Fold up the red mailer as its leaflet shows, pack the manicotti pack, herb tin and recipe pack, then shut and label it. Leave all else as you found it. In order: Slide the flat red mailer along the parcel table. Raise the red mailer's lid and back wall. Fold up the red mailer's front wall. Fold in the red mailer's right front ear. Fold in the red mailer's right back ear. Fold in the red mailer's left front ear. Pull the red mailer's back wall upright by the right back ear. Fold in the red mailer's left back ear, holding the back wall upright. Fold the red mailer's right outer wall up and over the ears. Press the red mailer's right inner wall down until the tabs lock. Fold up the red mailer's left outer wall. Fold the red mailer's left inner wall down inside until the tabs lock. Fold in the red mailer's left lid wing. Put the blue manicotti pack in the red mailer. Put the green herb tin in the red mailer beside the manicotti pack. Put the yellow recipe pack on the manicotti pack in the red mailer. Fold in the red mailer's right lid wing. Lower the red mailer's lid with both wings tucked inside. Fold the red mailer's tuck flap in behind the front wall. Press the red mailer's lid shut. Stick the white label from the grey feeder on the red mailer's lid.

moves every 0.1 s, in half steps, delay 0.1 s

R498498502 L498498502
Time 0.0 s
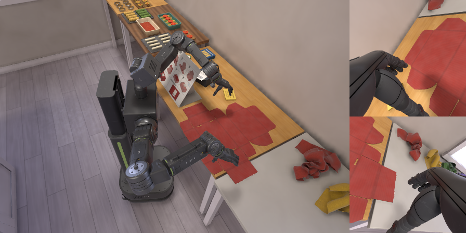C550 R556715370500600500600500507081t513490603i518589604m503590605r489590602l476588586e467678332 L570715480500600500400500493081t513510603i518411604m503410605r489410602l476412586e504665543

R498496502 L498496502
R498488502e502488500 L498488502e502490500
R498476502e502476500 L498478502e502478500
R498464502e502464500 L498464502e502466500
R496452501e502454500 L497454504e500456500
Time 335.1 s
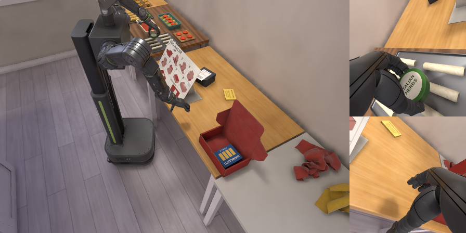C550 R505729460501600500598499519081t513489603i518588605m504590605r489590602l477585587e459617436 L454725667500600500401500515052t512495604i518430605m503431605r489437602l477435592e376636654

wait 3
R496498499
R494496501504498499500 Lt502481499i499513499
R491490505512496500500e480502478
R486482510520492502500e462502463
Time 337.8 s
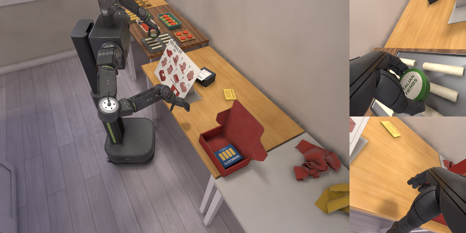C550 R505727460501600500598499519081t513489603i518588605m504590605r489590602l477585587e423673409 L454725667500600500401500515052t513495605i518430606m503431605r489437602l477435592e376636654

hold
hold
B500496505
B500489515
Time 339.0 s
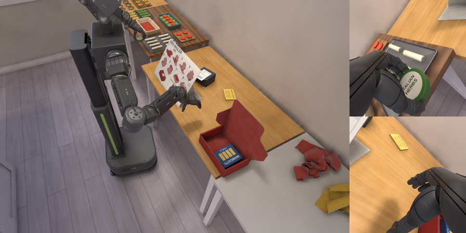C550 R526727465502600501589498546081t513489603i518588605m504590605r489590602l477585587e466673391 L419725649500600500401500487052t513495605i518430606m503431605r489437602l477435592e346636610

B505439582
B505440582
L502498498 B504441579
B503444575
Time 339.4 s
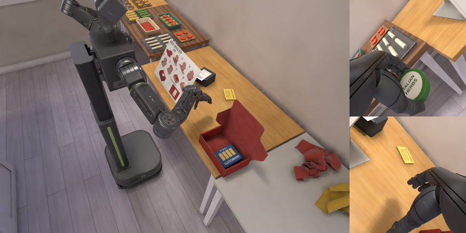C550 R543727472501600501576498566081t513489603i518588605m504590605r489590602l477585587e502673387 L395724626500600500407500464052t513495605i518430606m503431605r489437602l477435592e333636572

B503449569
B503454562
B502460553
B501468544
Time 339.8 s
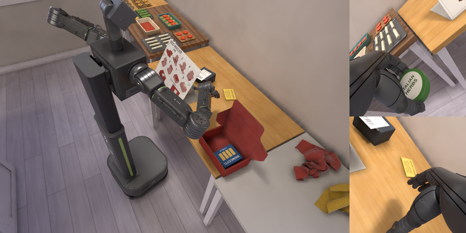C550 R555727482501600502561498579081t513489603i518588605m504590605r489590602l477585587e529673390 L381724604500600500415500447052t513495605i518430606m503431605r489437602l477435592e330635540

R498498502 B501476533
B501484521
B500493510
hold
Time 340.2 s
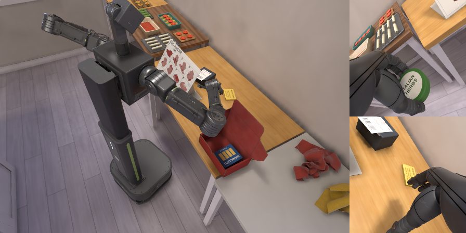C550 R560727487501600502554498584081t513489603i518588605m504590605r489590602l477585587e540673392 L376724593500600500420500440052t513495605i518430606m503431605r489437602l477435592e330636529

hold
hold
hold
hold
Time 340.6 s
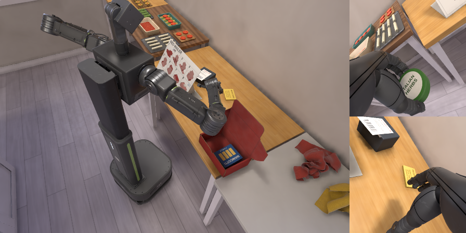C550 R559727487501600501554498584081t513489603i518588605m504590605r489590602l477585587e539672392 L375725594500600500420500439052t513495605i518430606m503431605r489437602l477435592e330635529

hold
hold
hold
R537512531500520500500
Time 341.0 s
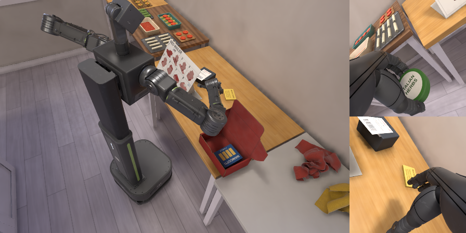C550 R559727487501600502554498584081t513489603i518588605m504590605r489590602l477585587e539672392 L375725593500600500420500439052t513495605i518430606m503431605r489437602l477435592e330635529

R576524562500540500500
R604534592500556500500
R606536600500562500500
R598536599500564498500
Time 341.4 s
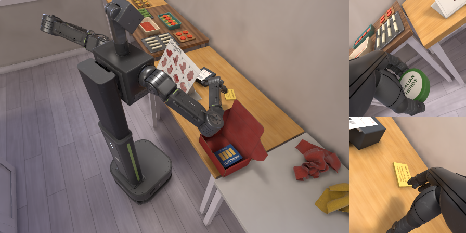C550 R572731497500600501572499569081t513489603i518588605m504590605r489590602l477585587e540694410 L375724593500600500420500439052t513495605i518430606m503431605r489437602l477435592e330635529

R589532595500564498500
R581528592501564496500
R575526591500564498500
R571524590499564496500e493496663
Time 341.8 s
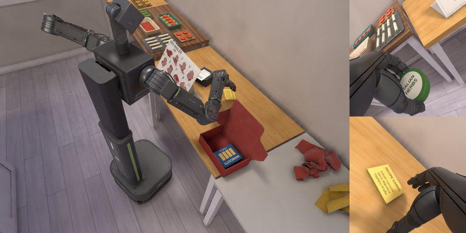C550 R587737514500600501593499538081t513489603i518588605m504590605r489590602l477585587e539703437 L375725594500600500420500439052t513495605i518430606m503431605r489437602l477435592e330635529

R566524583498562498500
R545514557499544496500
R521506528
hold
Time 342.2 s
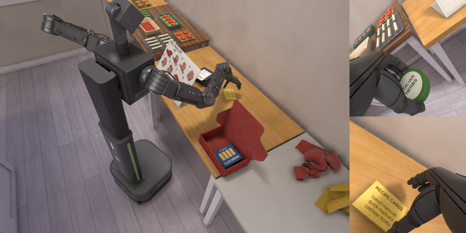C550 R597741527501600500600500506081t513489603i518588605m504590605r489590602l477585587e538700458 L375725594500600500420500439052t513495605i518430606m503431605r489437602l477435592e330635529

hold
R501498496
hold
hold
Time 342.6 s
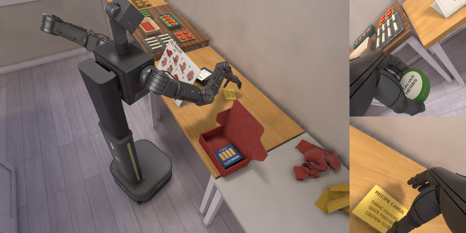C550 R598741527502600500600498505081t513489603i518588605m504590605r489590602l477585587e538700459 L375725593500600500420500439052t513495605i518430606m503431605r489437602l477435592e330635528

R502500500
R502500500
hold
hold
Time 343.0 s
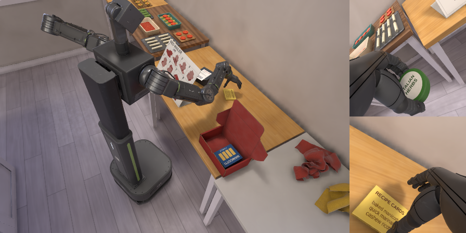C550 R598741528502600500600498505081t513489603i518588605m504590605r489590602l477585587e538700459 L375725594500600500420500439052t513495605i518430606m503431605r489437602l477435592e330635528

R500498498
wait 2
R501530496
R503562496500502500500
R503580496
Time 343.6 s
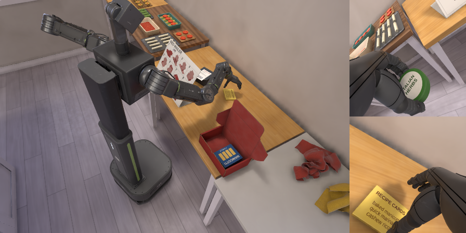C550 R598746528502600500600498505081t513489603i518588605m504590605r489590602l477585587e537701460 L375725594500600500420500439052t513495605i518430606m503431605r489437602l477435592e330635529

R501574496
R499564496
R499554496
R498534498
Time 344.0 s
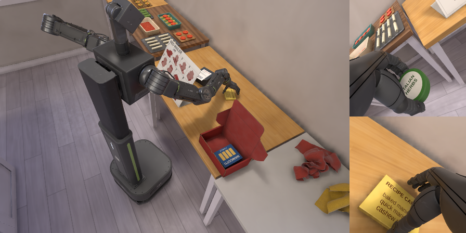C550 R599758528502600500600498504081t513489603i518588605m504590605r489590602l477585587e534703463 L375725594500600500420500439052t513495605i518430606m503431605r489437602l477435592e330635529

R501516496
hold
Rt500503501i500497501m500497500r500497500l500497502 Lt500480498i498513498m502507499
R500500498t500505501i500495500m500495500r500495500l500495503
Rr500495500
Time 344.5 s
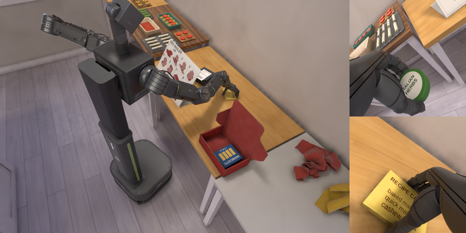C550 R599760528502600500600498504081t513490603i518586605m504589605r489588602l477584588e533703464 L375725594500600500420500439052t513495604i517430605m504431605r489437602l477435592e330635529

Rt500505501i500498500m500494500r500495500l500496502
Rt500507500i500502499m500494500r500495500l500495502
Rt500502500i500506498m500494500r500495500l500495501
Rm500494500r500495500l500495501
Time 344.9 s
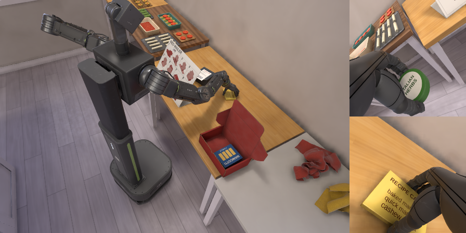C550 R599760528502600500600498504075t512494604i518582606m504582605r490581602l477577591e533703464 L375725594500600500420500439052t512495604i517430605m505431605r489437602l477435592e330635529

Rm500494501r500495500l500495500
Rt500501501r500501500l499495500
Rm500495500r500501500l499495500
Rl500495500
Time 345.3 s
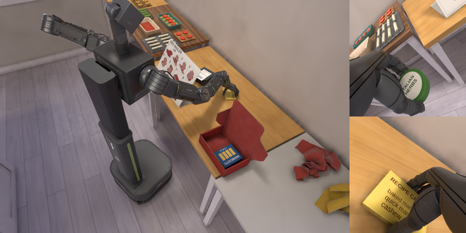C550 R599760528502600500600498504076t513493604i518584606m504579605r489580602l477570592e533703464 L375725594500600500420500439052t512495604i517430605m505431605r489437602l477435592e330635529

Rt500507501i500501500m500499500l500508499
Rt500515502i500498501m500498500r500498500l500512499
Rt501522501i500494501m500496500
Rt500521501i500493501m500494500r500497500
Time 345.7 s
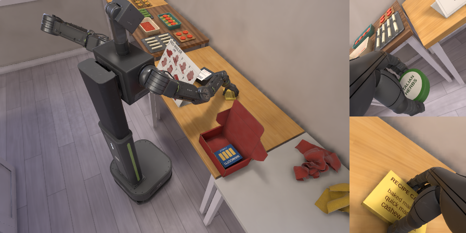C550 R598760528502600500600498504073t513496605i518583606m504580605r489580602l477577591e533703464 L375725594500600500420500439052t512495604i517430605m505431605r489437602l477435592e330635529

Rm500492500r500496500 Lt502480498i500512499m499506499
Ri500495501m500491500l500499500
hold
Rr500496501
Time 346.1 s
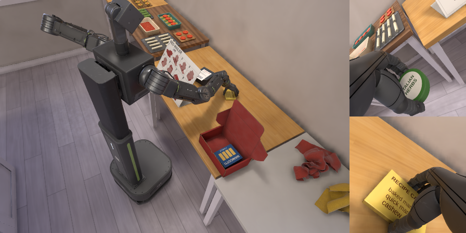C550 R598760528502600500600498504070t513498605i518581606m503580605r489580602l477578590e533703464 L375725594500600500420500439052t513495604i517430605m504431605r489437602l477435592e330635529

hold
hold
R501484496
R499464496
R494436489502494500500
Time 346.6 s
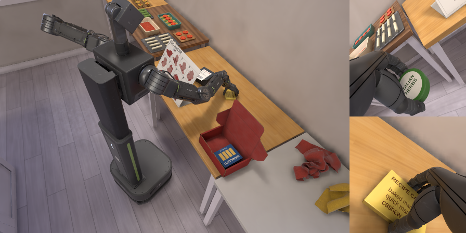C550 R598759528502600500600498504070t513498605i518581606m503580605r489580602l477578590e534703463 L375725594500600500420500439052t513495604i517430605m504431605r489437602l477435592e330635529

R487418479502488500500 Lt500481499m501507499
R478402466500482500500t498518501r501497500e528496424
R467398456500476500500
R455408443500466500500e531486394
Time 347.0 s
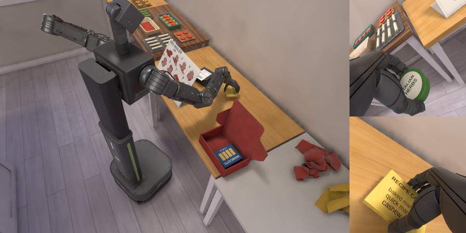C550 R596744524502600500599498511070t513498605i518581606m503580605r489580602l477578590e538703451 L375725594500600500420500439052t513495604i517430605m504431605r489437602l477435592e330635528

R441426435500456502500e528480377
R428448424500450502500e531458361
R421466421500446502500e528438355
R417478416500444502500e517430357
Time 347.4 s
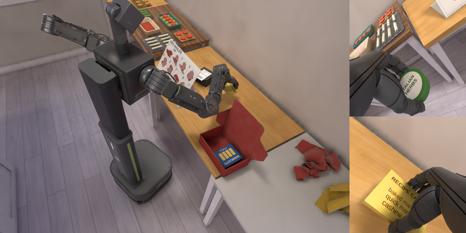C550 R586732514503600501593497536070t513498605i518581606m503580605r490580602l477578590e543697428 L375725594500600500420500439052t513495605i517430605m504431605r489437602l477435592e330635529

R415484416500444502500e506426365
R413486415499444504500e494426375
R415486418499444504500e486420384
R417484420500442502500
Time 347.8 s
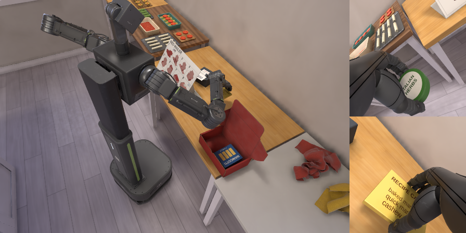C550 R572730499502600502576497564070t512498605i518581606m503580605r490580602l477578590e543684406 L375725593500600500420500439052t513495605i517430605m504431605r489437602l477435592e330635529

R420484425500446502500
R443488445500462502500
R469494470500480502500
hold
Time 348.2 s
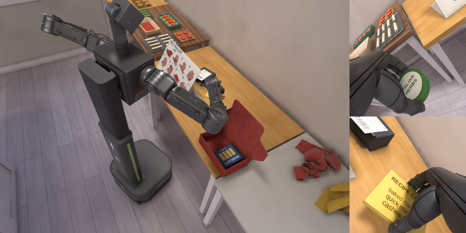C550 R560727488502600502555498583070t512498605i518581606m503580605r490580602l477578590e541670394 L375725593500600500420500439052t513495605i517430605m504431605r489437602l477435592e330635529

hold
hold
hold
hold
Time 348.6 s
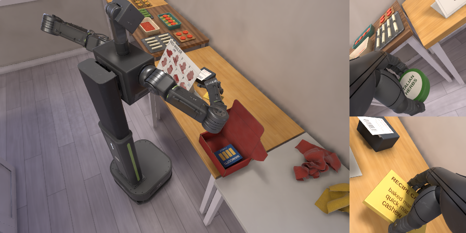C550 R559727488501600502554498584070t512498605i518581606m503580605r490580602l477578590e541669393 L375725594500600500420500439052t513495605i517430605m504431605r489437602l477435592e330635529

hold
hold
R500498498
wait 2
R498494498 L500494498
R498482498e500480500 L500480498e500482500
R498464498e500462500 L498464498e500464500
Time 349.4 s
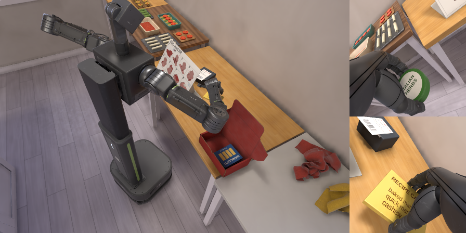C550 R559726488501600502554498584070t512498605i518581606m503580605r490580602l477578590e541668393 L375724593500600500420500439052t513495605i517430605m504431605r489437602l477435592e330635529

R500450498e500450500 L498450498e500450500
R500448498e500448500 L498448498e500448500
R500456498e500456500 L500456500e500456502
R498472498 L500472500
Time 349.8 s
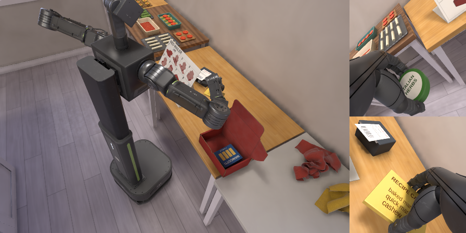C550 R559718487501600502554498584070t512498605i518581606m503580605r490580602l477578590e541660393 L375715593500600500420500439052t513495605i517430605m504431605r489437602l477435592e330626529

hold
hold
Rt498517500m501491500r500496500 L498498498
hold
hold
